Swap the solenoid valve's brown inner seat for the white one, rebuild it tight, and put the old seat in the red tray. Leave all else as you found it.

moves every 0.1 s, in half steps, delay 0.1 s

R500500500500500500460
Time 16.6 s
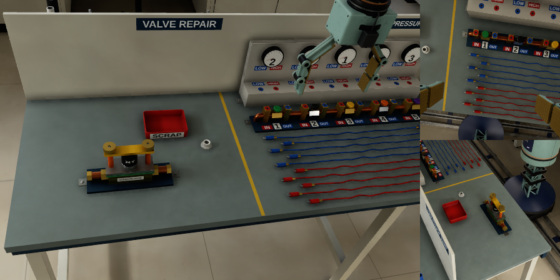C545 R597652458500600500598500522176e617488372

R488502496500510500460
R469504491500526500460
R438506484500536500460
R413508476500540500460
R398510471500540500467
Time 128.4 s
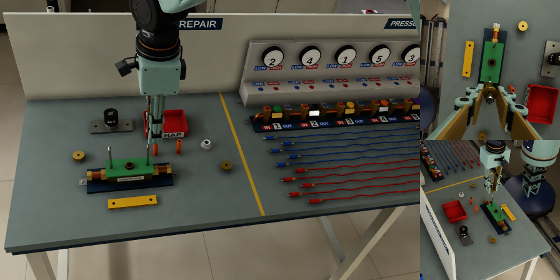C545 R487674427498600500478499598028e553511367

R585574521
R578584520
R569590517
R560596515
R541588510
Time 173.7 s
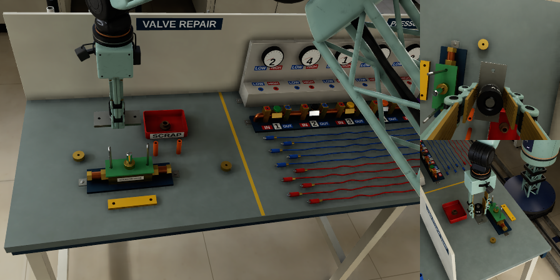C545 R458682448499600502478498598053e535537379

R543466401
R539478411
R532486429
R519496458
R508500483
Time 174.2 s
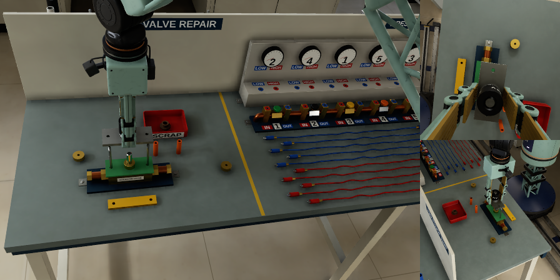C545 R468675425499600502478498598053e542518365

hold
hold
hold
R498504497
R497510495
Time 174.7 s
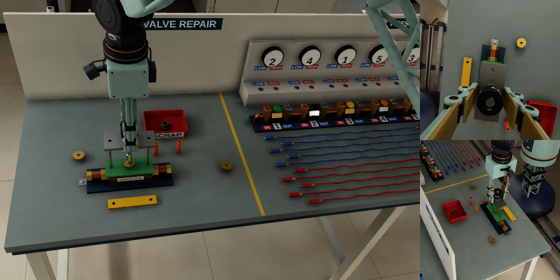C545 R470675423500600500478500598053e542518365

R497514495
R499514498
R500516500
R498518501
R498518501
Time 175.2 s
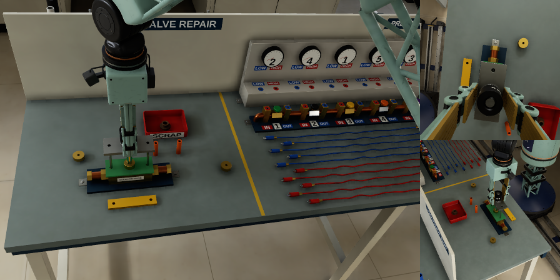C545 R469679422500600500478500598053e540520365

R500514500
R502508499
hold
hold
hold
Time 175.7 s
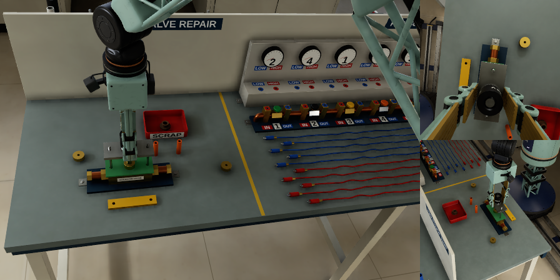C545 R469683422500600500478500598053e539522366

R500512500
R500530500
R498552501
R500562500
R500554500
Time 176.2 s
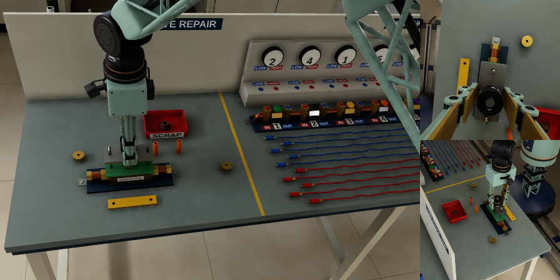C545 R469689423501600500478500598053e537525368

R500540500
R502520499
R500512500
R500504500
hold
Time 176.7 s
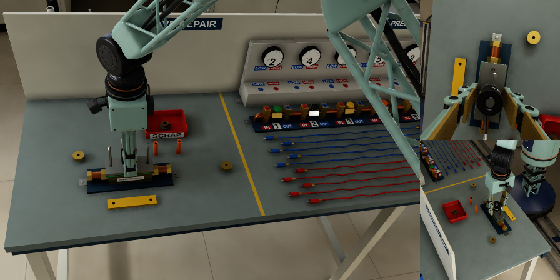C545 R469698423500600500478500598053e534530370

hold
R500502500500502500514
hold
hold
hold
hold
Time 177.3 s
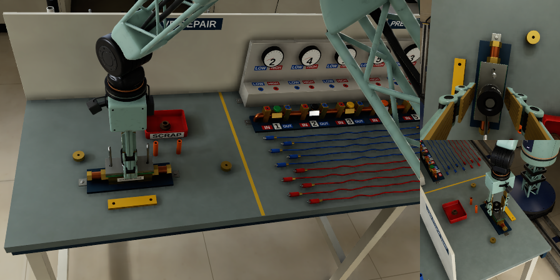C545 R469699423500600500479500598067e534531370

hold
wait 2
R502482499
R502458499
R500426500
R502408503500500500463
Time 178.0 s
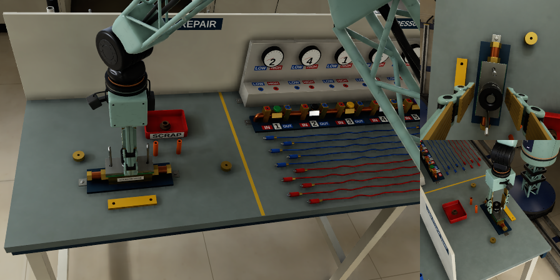C545 R469693422500600500479500598067e535528369

R514402512
R529410524
R550442544
R567474560
R576510566
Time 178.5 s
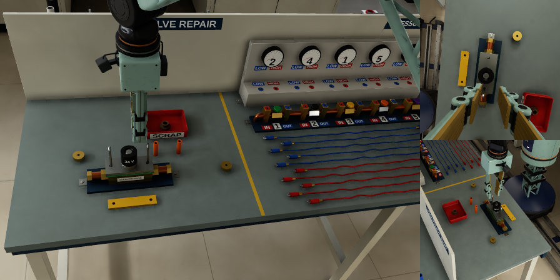C545 R477672429499600501479499598030e546516366

R575532565
R570548561
R564560559502498499500
R556572550
R548578541
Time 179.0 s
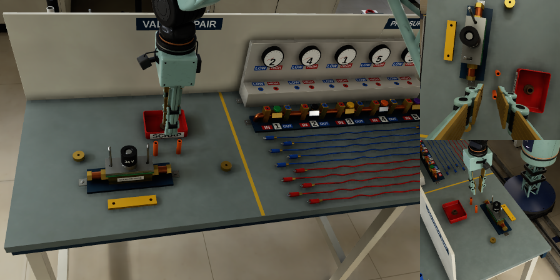C545 R495683445499600499478501598030e554519378

R533566527
R517550513
R505526504
hold
hold
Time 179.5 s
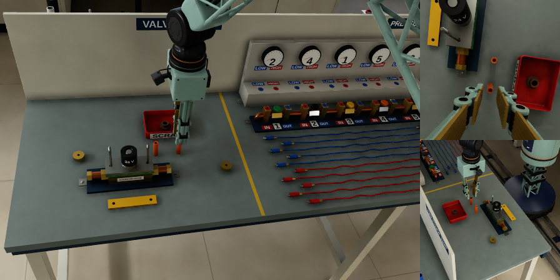C545 R501696450500600500478500598030e554527387

hold
R500516500
R500532500
R500542500
R500538500
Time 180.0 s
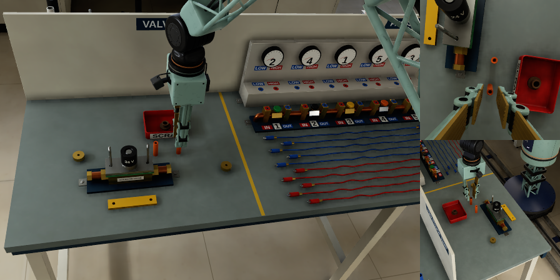C545 R501700450500600500478500598030e553529388

R500526500
R498516501
R500504500
hold
hold
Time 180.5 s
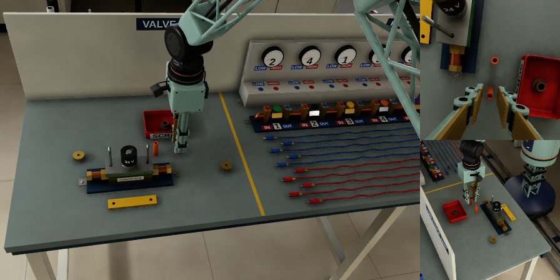C545 R501705450500600500478500598030e551532390

hold
R500500500500500500470
hold
hold
hold
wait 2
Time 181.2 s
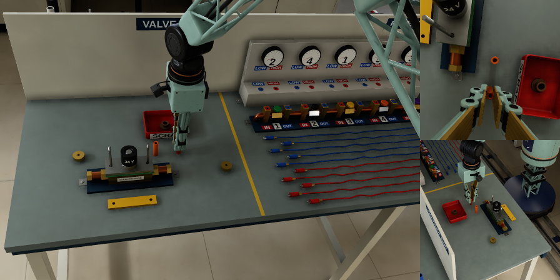C545 R501705450500600500478500598013e551532390

R499498498
R499482498
R498462497
R492432491
R484414482
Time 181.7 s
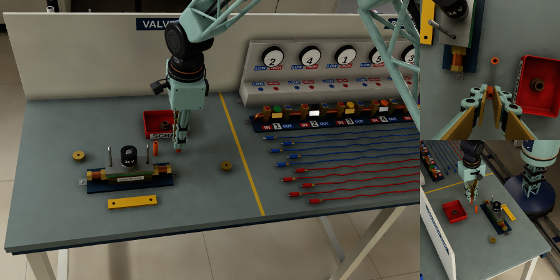C545 R501701450500600501478499598012e552530388

R477408470
R468414459
R460424450
R453430442
R447442436
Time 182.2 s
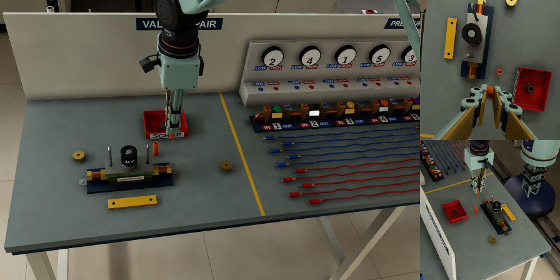C545 R494679441500600501479499598012e555516376

R445454433
R454472444497500499500
R468486459
R483496480
hold
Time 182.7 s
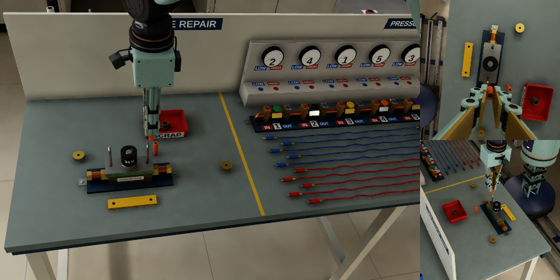C545 R482669426501600501478499598012e551511364

hold
hold
R499506498
R498514497
R498530497
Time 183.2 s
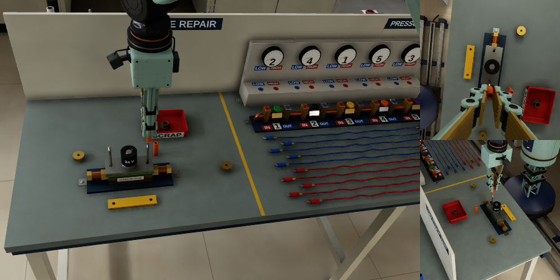C545 R481669426500600500478500598012e550511364

R497542499
R498562501
R500574500
R500572500
R502554499
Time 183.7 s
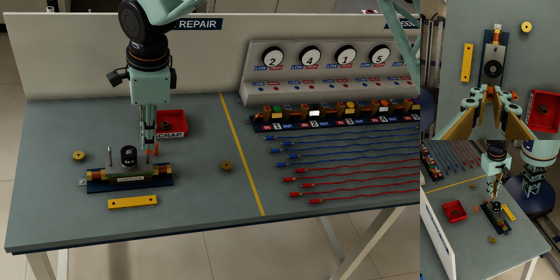C545 R481682425501600500478500598012e546518368

R500532500
R500518500
hold
hold
R500502500500500500517
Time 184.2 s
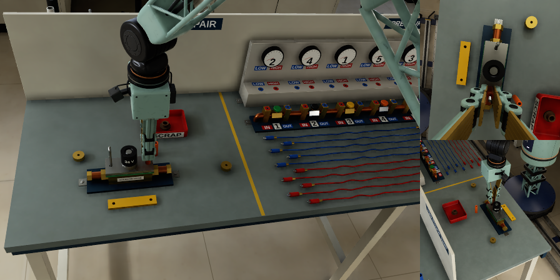C545 R481690425500600500478500598012e543522370

hold
hold
hold
hold
hold
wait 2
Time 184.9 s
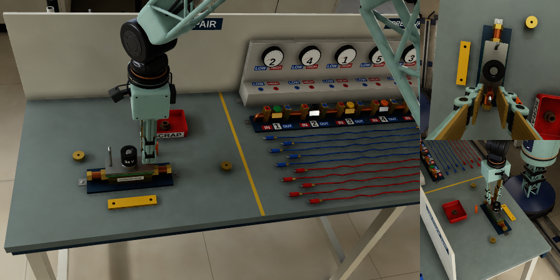C545 R481691425500600500478500598030e543522370

R500480500
R500456500
R501424502
R502410511
R506430534
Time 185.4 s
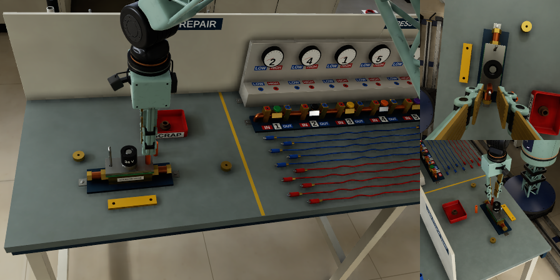C545 R481680425500600501478499598030e546517368

R508470556
R509526572
R511562573
R511588564
R510596550
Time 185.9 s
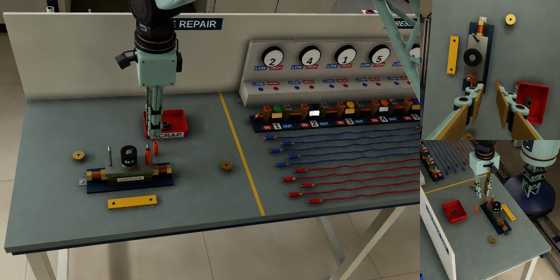C545 R483680441500600499478501598030e549520374

R505582532
R503560517
R503532505
hold
hold
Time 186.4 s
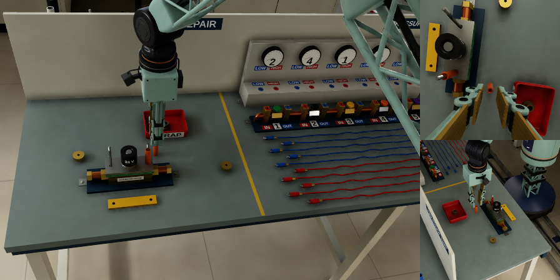C545 R484696446500600500478500598030e545532384

hold
R498516501
R498532501
R500542500
R502538499
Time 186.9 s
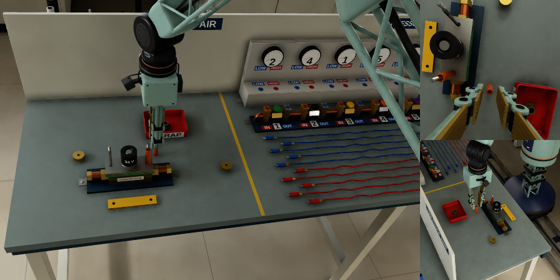C545 R484700447500600500478500598030e544534384

R500526500
R498516501
R500506500
hold
hold
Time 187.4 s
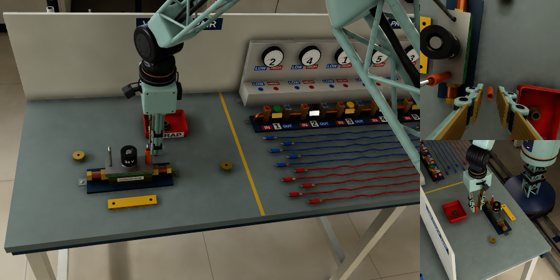C545 R484705446500600500478500598030e542537386

hold
R500500500500500500470
hold
hold
hold
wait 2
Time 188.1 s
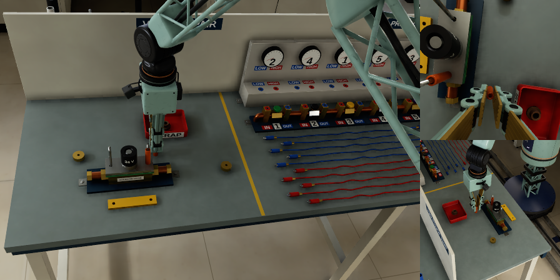C545 R484705446500600500478500598013e542537386

R499490498
R498470497
R489444490
R478420479
R465412465
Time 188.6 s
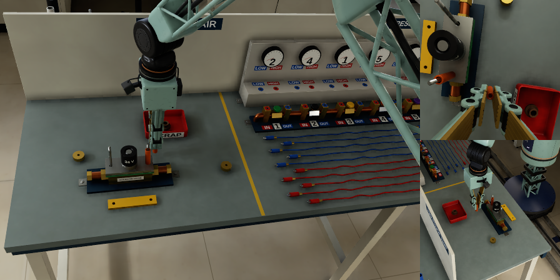C545 R483699446499600501478499598012e543533384

R454414455
R448424450
R442428444
R438438440497500499500
R434446437
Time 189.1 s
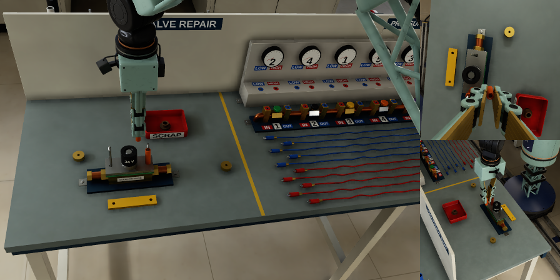C545 R472678434500600501479499598012e543522371

R439462441
R453478454
R470492469
hold
R498500497
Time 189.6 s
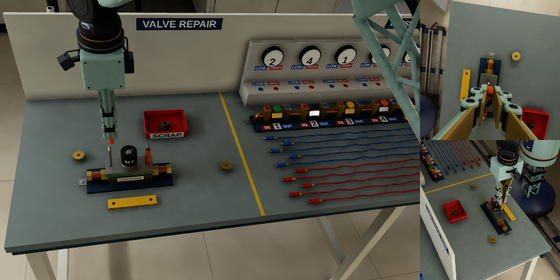C545 R458669421501600501479499598012e537520361

hold
R500500500
R500504500
R498510497
R495520496
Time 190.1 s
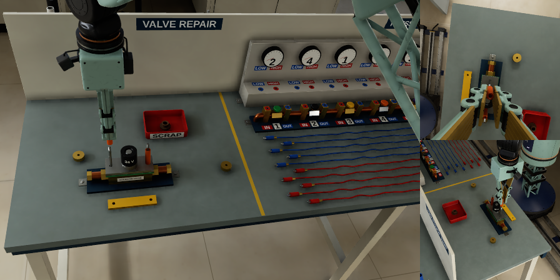C545 R458669420500600500478500598012e537520362

R496534498
R500552500
R500572500
R500574500
R500562500
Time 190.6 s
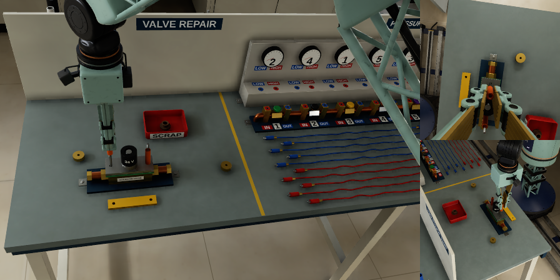C545 R457680420501600500479500598012e534526364

R500542500
R500524500
R500514500
hold
hold
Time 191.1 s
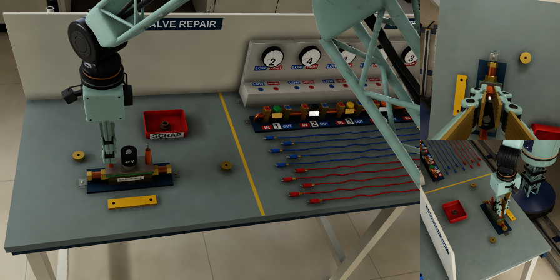C545 R457690420500600500479500598012e531531366

R500502500500500500517
hold
hold
hold
hold
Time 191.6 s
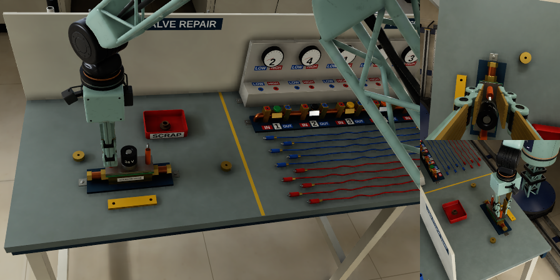C545 R457691420500600500479500598030e531531366

hold
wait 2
R500480500
R500456500
R502422496
R506410491500500500512
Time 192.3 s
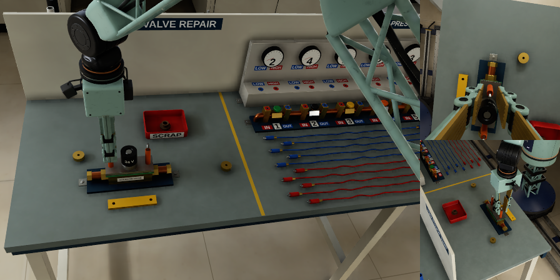C545 R457684420500600500479500598030e532528365

R527424472
R545460451
R554512439
R554550439
R547582450
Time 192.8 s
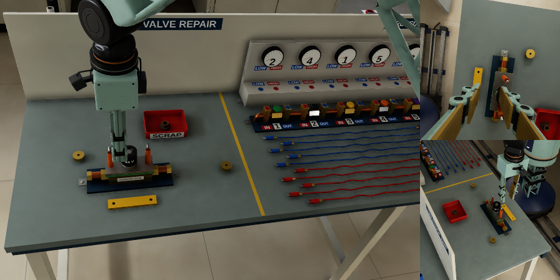C545 R466674409499600501479499598042e541514357

R535596462
R521604478
R511602487
R506584494
R502560499
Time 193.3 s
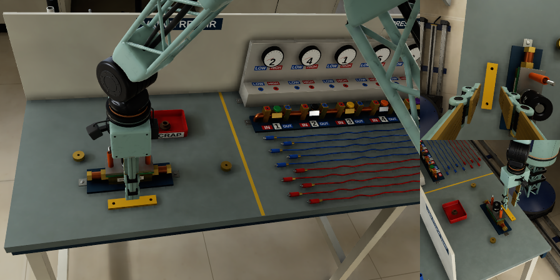C545 R473700402500600500479500598042e535521359

R500528500
R500508500
hold
hold
R500512500
